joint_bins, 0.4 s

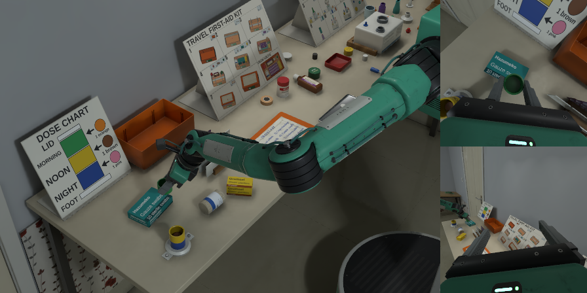R joints 24 40 -4 141 -114 55 -14, 501 -159 482, 66 75 -7, 73 -60 33, 110. L joints 31 81 -56 90 50 -43 -119, 555 674 95, 47 29 -83, 54 -84 1, 42. Torso joints 728. Base. Camera -461 1435 1319, 54 -53 -65, -70 -71 -1

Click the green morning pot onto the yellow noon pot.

128 128 128 128 128 128 128 255 107 168 119 157 114 119 219 71 128 128 128 128
